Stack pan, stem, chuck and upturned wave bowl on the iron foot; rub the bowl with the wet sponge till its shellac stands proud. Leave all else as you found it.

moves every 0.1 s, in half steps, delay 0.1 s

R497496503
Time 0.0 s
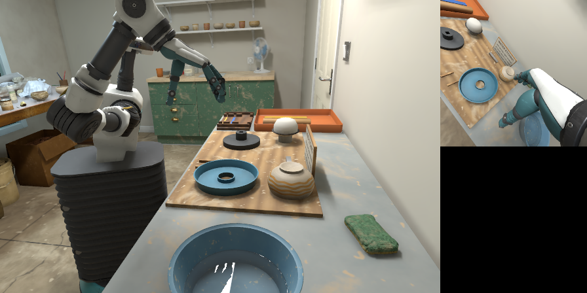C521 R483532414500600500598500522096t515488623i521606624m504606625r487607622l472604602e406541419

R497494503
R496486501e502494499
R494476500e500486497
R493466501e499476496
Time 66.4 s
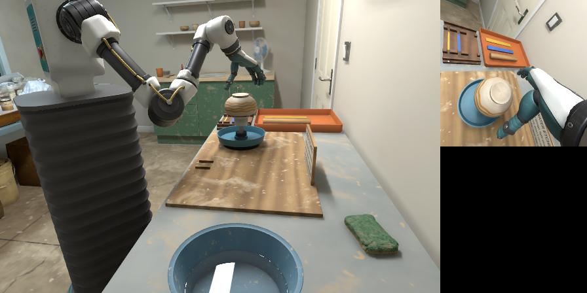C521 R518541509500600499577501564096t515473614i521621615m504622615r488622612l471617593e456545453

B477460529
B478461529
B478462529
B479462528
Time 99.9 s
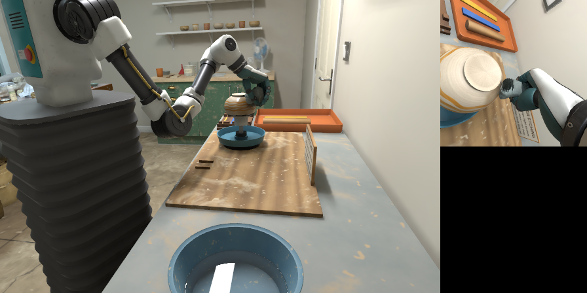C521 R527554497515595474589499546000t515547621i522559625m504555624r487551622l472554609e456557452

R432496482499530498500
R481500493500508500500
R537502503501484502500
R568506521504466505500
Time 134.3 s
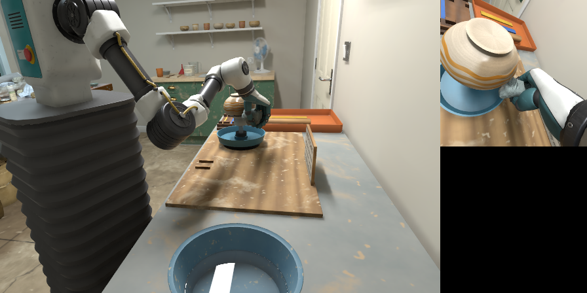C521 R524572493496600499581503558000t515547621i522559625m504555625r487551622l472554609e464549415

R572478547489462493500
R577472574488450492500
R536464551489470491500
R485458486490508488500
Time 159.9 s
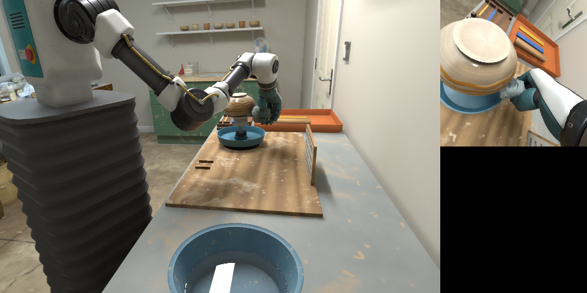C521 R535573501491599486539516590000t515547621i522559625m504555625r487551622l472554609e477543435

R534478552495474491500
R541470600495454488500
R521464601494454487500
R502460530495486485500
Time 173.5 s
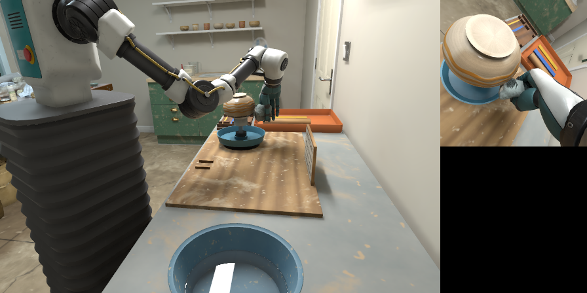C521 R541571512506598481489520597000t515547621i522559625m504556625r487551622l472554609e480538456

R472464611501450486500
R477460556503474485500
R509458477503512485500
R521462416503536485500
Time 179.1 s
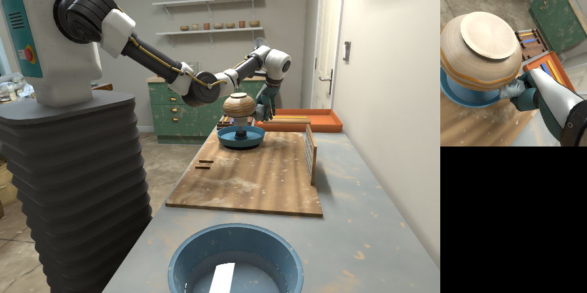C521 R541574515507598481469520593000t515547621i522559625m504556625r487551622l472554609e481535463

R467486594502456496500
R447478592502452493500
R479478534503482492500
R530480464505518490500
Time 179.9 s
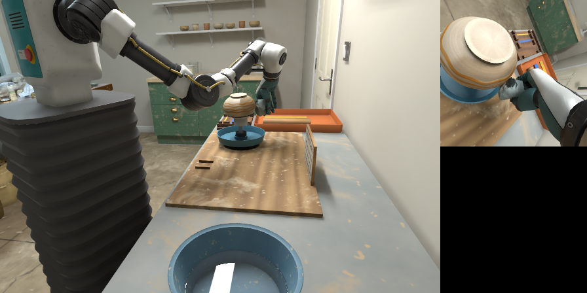C521 R542567515519597484471521594000t515547621i522559625m504556625r487551622l472554609e480537460

R459454593507458486500
R440458583507456486500
R450472546505468490500
R473486515502484496500
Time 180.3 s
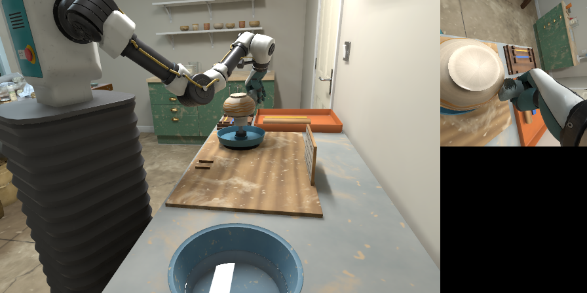C521 R533559533532595497448520583000t515547621i522559625m504556625r487551622l472554609e476537471

R490496498502494499500
R494498500
R496496501500498500500
hold
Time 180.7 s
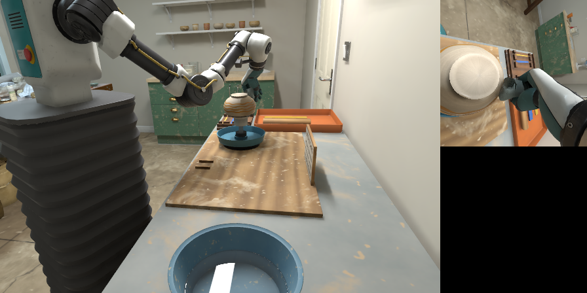C521 R532559533532595499445520581000t515547621i522559625m504556625r487551622l472554609e475537471

hold
hold
R521484469503518495500
R539474438508538488500
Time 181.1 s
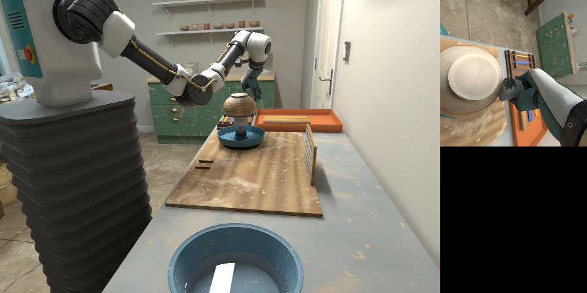C521 R534558531533594497449520584000t515547621i522559625m504556625r487551622l472554609e476537469

R530476419507544486500
R507486425505536490500
R489486484503504492500
R475484545503470492500
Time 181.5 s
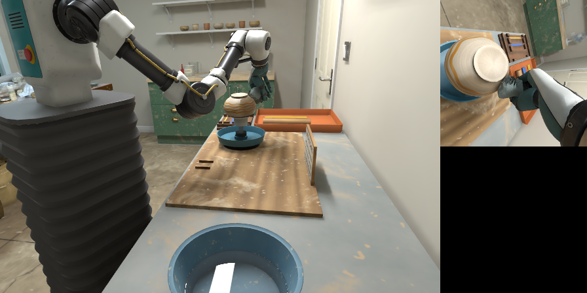C521 R538554519540592494469519593000t515547621i522559625m504556625r487551622l472554609e477542455

R457488573502452496500
R451498560502454499500
R487500516498486501500
R531498468497522503500
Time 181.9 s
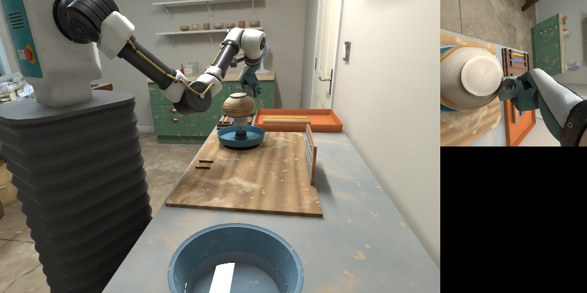C521 R531554531541591506446519582000t515547621i522559625m504556625r487551622l472554609e475541464

R545502435498540504500
R531510434498538504500
R507506489498506504500
R485500553497470503500
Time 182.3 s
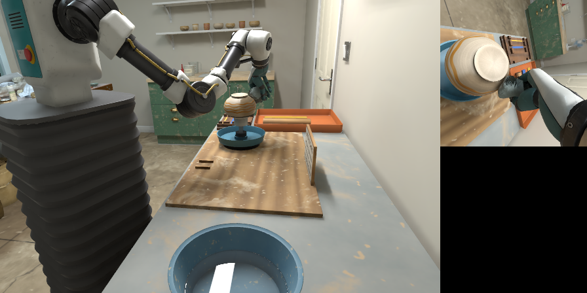C521 R539555520538592496464519591000t515547621i522559625m504556625r487551622l472554609e478540457

R456498577498452501500
R443496562502456499500
R479490510502488496500
R524484461503522495500
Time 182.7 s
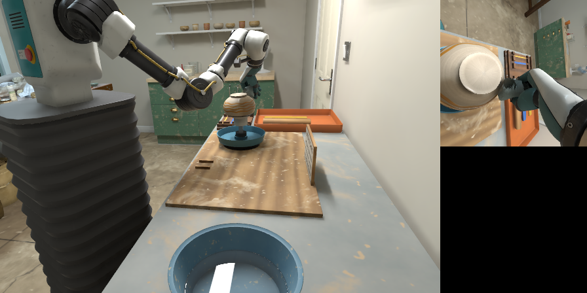C521 R531555532539592505443520579000t515547621i522559625m504556625r487551622l472554609e475539467

R538488428505542493500
R524492430505540493500
R497492484503506495500
R477490546502470499500
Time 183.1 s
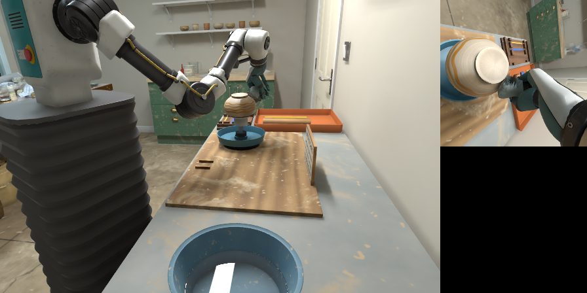C521 R537553521543590499461519590000t515547621i522559625m504556625r487551622l472554609e477542455

R456496572498452501500
R450504559497454503500
R492508518495486504500
R543510474494524508500
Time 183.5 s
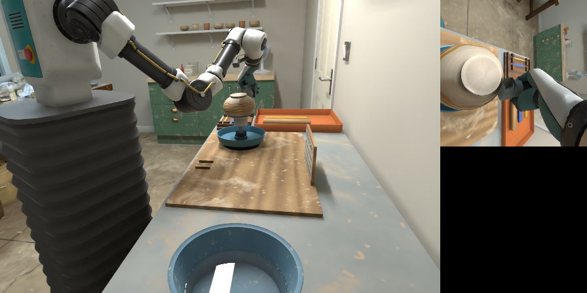C521 R531554532540591508439520577000t515547621i522559625m504556625r487551622l472554609e475540466

R560520438492542512500
R549534431490540513500
R520540483489510515500
R493538551489478515500
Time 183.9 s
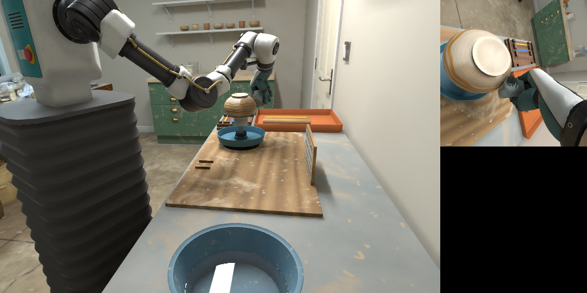C521 R541560521532595494457520588000t515547621i522559625m504556625r487551622l472554609e479538460

R458534583489458515500
R426534577487450516500
R454532532488472513500
R517526477491510511500
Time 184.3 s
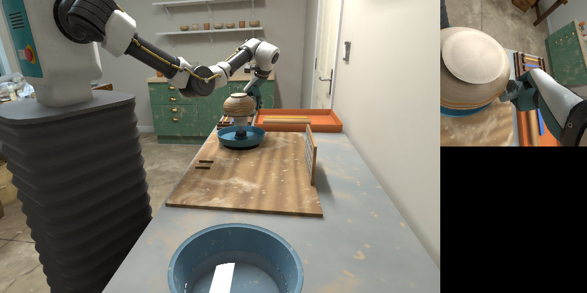C521 R531569536522597493432520570000t515547621i522559625m504556625r487551622l472554609e477531478

R552520432494538508500
R545512411497546505500
R514506451497522503500
R484500527500484500500
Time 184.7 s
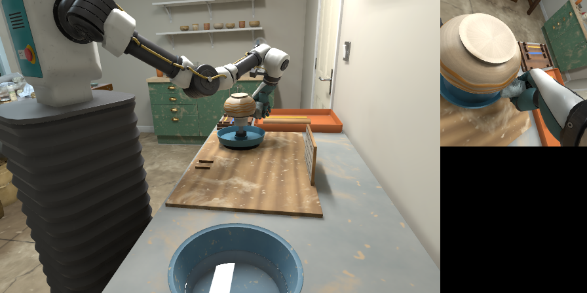C521 R540574521513598484449521583000t515547621i522559625m504556625r487551622l472554609e481531471

R451494579502456499500
R427490578499450498500
R458490534499474498500
R523494480502512499500
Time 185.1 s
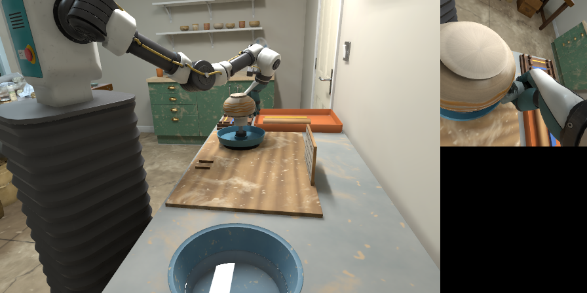C521 R530574535517598488428521566000t515547621i522559625m504556625r487551622l472554609e478527482

R560494438505538496500
R555488416506544495500
R522484458506522495500
R488478532506484492500
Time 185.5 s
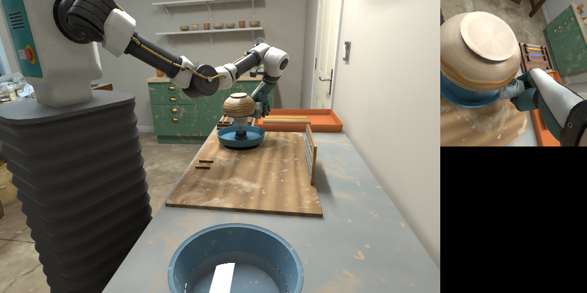C521 R540572523517598486446521581000t515547621i522559625m504556625r487551622l472554609e481530473

R450472583508458491500
R421464580509450489500
R452460536511472488500
R521460482511510488500
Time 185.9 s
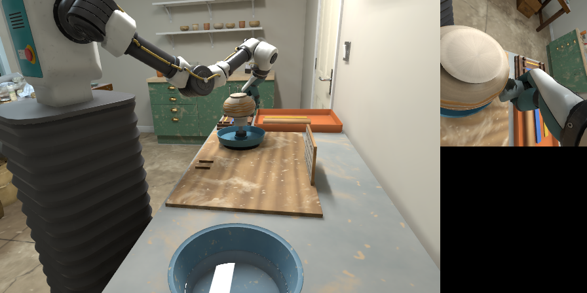C521 R530567538525597499427520565000t515547621i522559625m504556625r487551622l472554609e476530479

R561464439509536489500
R551468422512542490500
R523476435508532491500
R504486465503516495500
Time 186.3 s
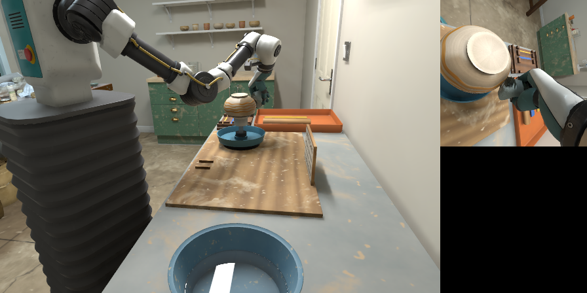C521 R540560525533594499446520582000t515547621i522559625m504556625r487551622l472554609e479535467

R497494490502506499500
R496496498500502500500
hold
R497498497
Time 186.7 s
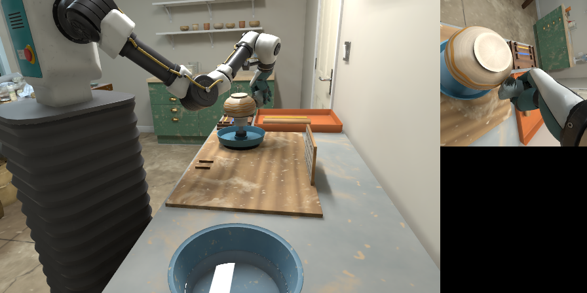C521 R540559523534594498450520584000t515547621i522559625m504556625r487551622l472554609e480537461

hold
hold
R493494504
R478480524503494495500
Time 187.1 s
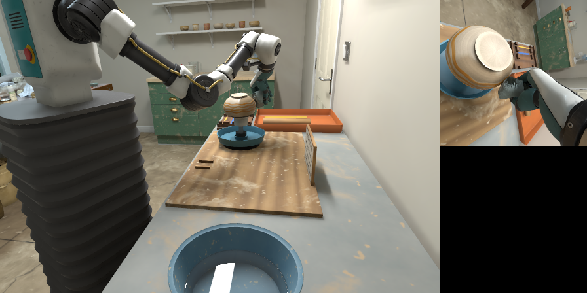C521 R540559523534594498450520584000t515547621i522559625m504556625r487551622l472554609e480537461

R464466544507488489500
R448470544505486490500
R447480530505490493500
R485486492505512496500
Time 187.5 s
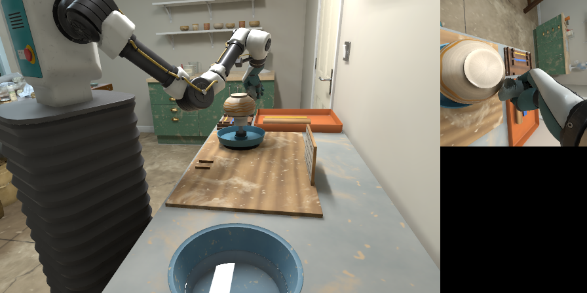C521 R533555531539592504445520581000t515547621i522559625m504556625r487551622l472554609e476539466

R526486454505536496500
R535492430502546496500
R522500434500540497500
R502500487500506500500
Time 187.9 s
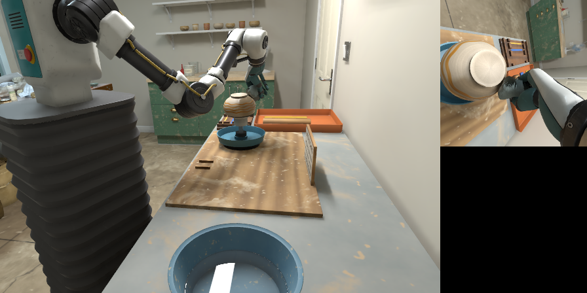C521 R537553521542591496466519592000t515547621i522559625m504556625r487551622l472554609e476542457

R486496549500470503500
R464502575497452505500
R455508565495456504500
R493506516495490504500
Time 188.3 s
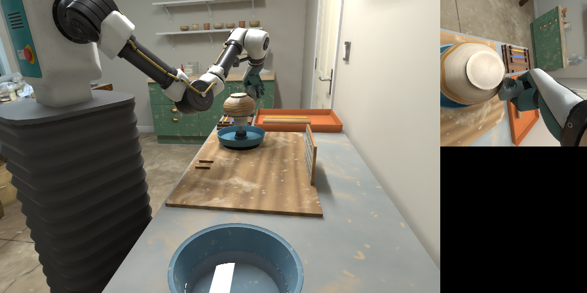C521 R532555531539592504445520581000t515547621i522559625m504556625r487551622l472554609e475540466

R537500466498524504500
R544498428500542500500
R524500427502540499500
R496492483503508495500
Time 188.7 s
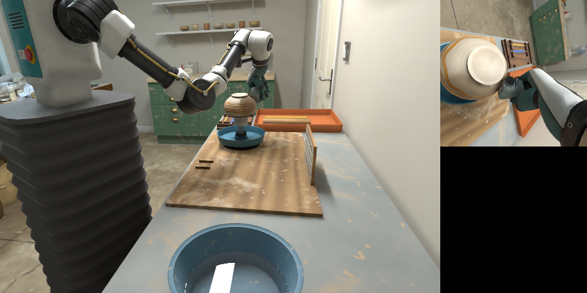C521 R538556522538593496462520590000t515547621i522559625m504556625r487551622l472554609e478539460

R472484545503472495500
R448484571502452493500
R443488557503454495500
R482492510503488495500
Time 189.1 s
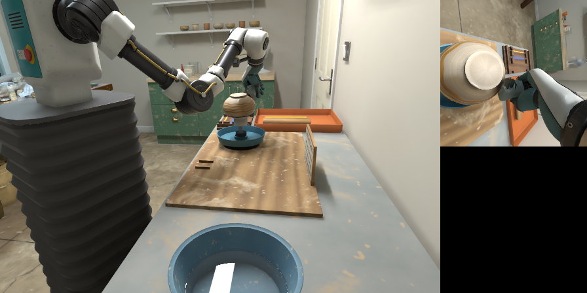C521 R531554531541591507443519580000t515547621i522559625m504556625r487551622l472554609e475541465

R528492465502524499500
R542498435498542501500
R532506436498540504500
R509510492497508505500
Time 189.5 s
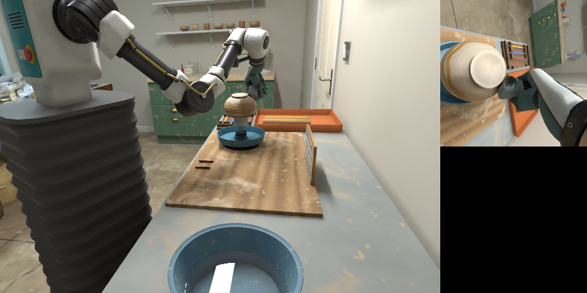C521 R537554522542591499460520590000t515547621i522559625m504556625r487551622l472554609e477541458

R489508554494472508500
R464516584492452512500
R453528572490454513500
R497540521489488515500
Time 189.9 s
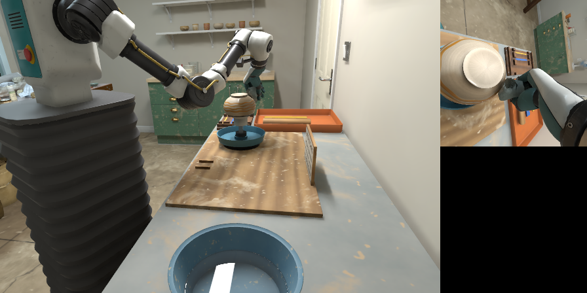C521 R533558532534594502442520579000t515547621i522559625m504556625r487551622l472554609e477538467

R551546467487524516500
R560546422487542516500
R535544412489540518500
R504534470490510513500
